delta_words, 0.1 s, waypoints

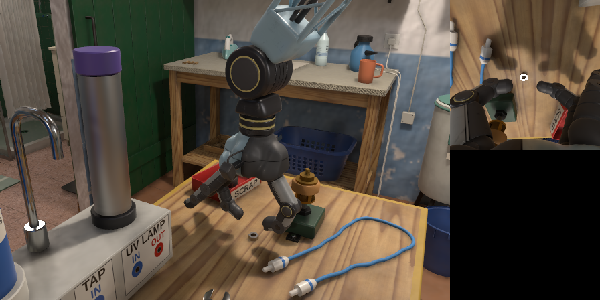R 57 393 614, 0 100 0, -81 1 58, 44, tips 0 -35 158, 30 124 157, 0 32 160, -30 124 158. Camera 429, 1 38 93, 100 -2 0

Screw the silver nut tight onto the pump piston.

R right 0 tipaway 0 open 1t500500500i500502499m500500500r500502498
